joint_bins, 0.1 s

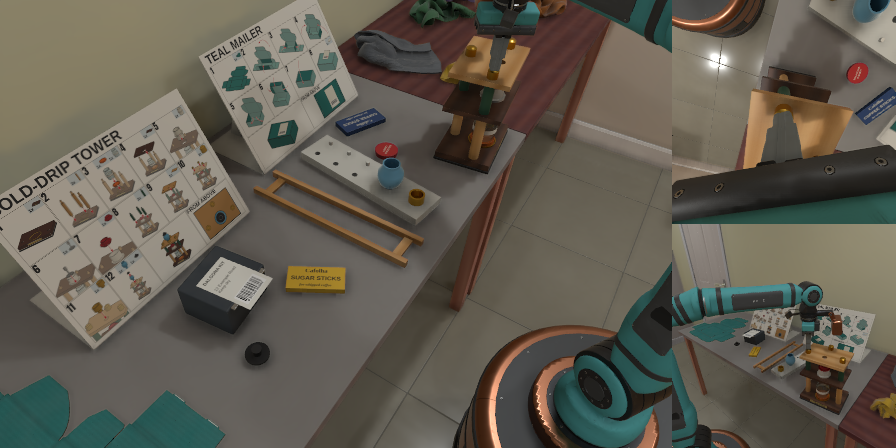R joints 28 -4 97 0 87 26, 545 -262 271, 0 0 -100, 82 58 0, 0. Camera 209 736 821, 42 -55 -72, -80 -60 0

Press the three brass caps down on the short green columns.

128 128 127 128 129 128 0
